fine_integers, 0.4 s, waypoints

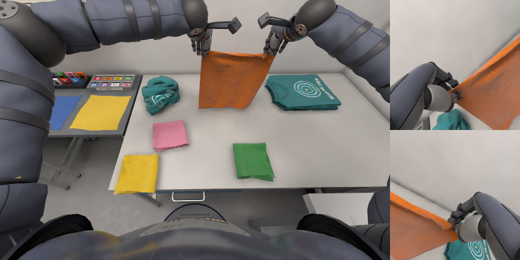R 672 -280 1137, 24 -3 -97, 96 -13 24, 0, tips 12 48 121, 22 54 125, 6 59 127, -12 49 122, -28 50 109. L 671 -41 1136, 24 -5 -97, -95 20 -24, 0, tips 19 -46 122, 21 -60 127, 3 -50 123, -12 -48 122, -28 -50 109. Base. Head 0 56. Camera 121 0 1427, 56 0 -83, 0 -100 0
67225,-27983,113717,22162,19440,2373,0,1152,4795,12067,2177,5424,12542,574,5885,12708,-1243,4879,12182,-2806,5045,10942,67076,-4071,113605,-18700,23146,-2817,0,1873,-4633,12167,2141,-5999,12693,265,-4958,12325,-1247,-4801,12163,-2777,-4995,10936,0,0,0,-14,9763

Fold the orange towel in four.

65799,-28112,110459,22184,19459,2313,0,2041,7954,10054,1933,3117,11339,469,4238,11923,-1242,4866,12180,-2799,5041,10942,65771,-4010,110476,-18708,23132,-2814,0,2122,-7937,10036,1916,-3024,11356,440,-4228,11879,-1248,-4795,12164,-2770,-4992,10936,0,0,-3,-14,9758
